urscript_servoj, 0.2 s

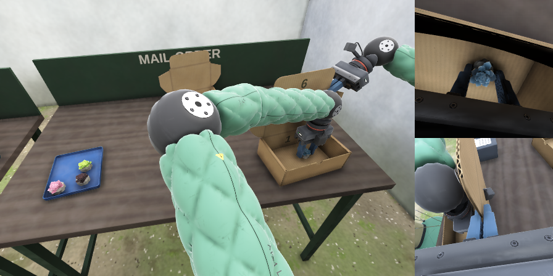R joints 90 47 -74 88 134 -73 -54, 848 -158 1032, -9 81 -58, 100 9 -3, 2. L joints 112 14 -114 93 111 -71 77, 771 -106 841, 0 0 -100, 10 -100 0, 40. Torso joints 469. Base. Camera 312 350 1416, 73 -14 -67, -21 -98 -3
servoj([1.5692, 0.8153, -1.2958, 1.5336, 2.3305, -1.2695, -0.9477]) # right
rq_move(250) # right
servoj([1.9564, 0.2360, -1.9981, 1.6172, 1.9401, -1.2369, 1.3389]) # left
rq_move(161) # left
set_torso([0.469])
set_base([0.000, 0.000, 0.0000])

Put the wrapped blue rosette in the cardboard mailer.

servoj([1.5693, 0.8148, -1.2968, 1.5326, 2.3305, -1.2713, -0.9475]) # right
rq_move(255) # right
servoj([1.9562, 0.2373, -1.9980, 1.6172, 1.9399, -1.2376, 1.3380]) # left
rq_move(164) # left
set_base([0.000, 0.000, 0.0001])
